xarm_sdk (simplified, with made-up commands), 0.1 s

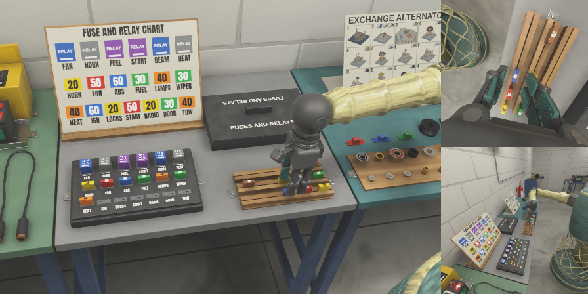R 560 -188 875, 0 0 -100, 90 -43 0, 40. Base. Camera 109 450 1747, 53 -46 -71, -60 -79 6
arm.set_servo_cartesian([559.7, -188.1, 874.7, -179.9, -0.1, 64.5])
arm.set_gripper_position(301)
base.move(0.0, 0.0, 0.0)

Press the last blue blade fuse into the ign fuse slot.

arm.set_servo_cartesian([559.0, -188.5, 856.5, -179.9, -0.1, 64.5])
arm.set_gripper_position(165)
